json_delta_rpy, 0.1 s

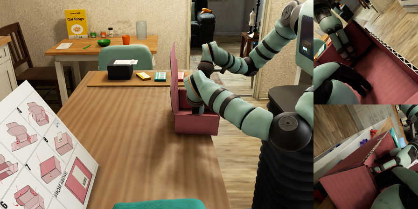R 436 -110 891, 33 0 -94, 9 100 3, 41, tips 13 14 105, 17 68 105, 3 68 105. L 454 32 874, 0 0 -100, 2 100 0, 37, tips 13 -17 104, 18 -67 105, 3 -67 105. Base. Camera 565 925 1363, 3 -90 -42, -100 -2 -2

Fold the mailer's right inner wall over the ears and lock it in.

{"right": {"position": {"x": 0.4, "y": -1.6, "z": -2.4}, "rotation": {"roll": -0.6, "pitch": -0.7, "yaw": -0.3}, "grip": 0.40, "index": {"index_x": 0.0, "index_y": -1.3, "index_z": 0.0}, "middle": {"middle_x": 0.0, "middle_y": -2.0, "middle_z": -0.1}}, "left": {"grip": 0.52}}
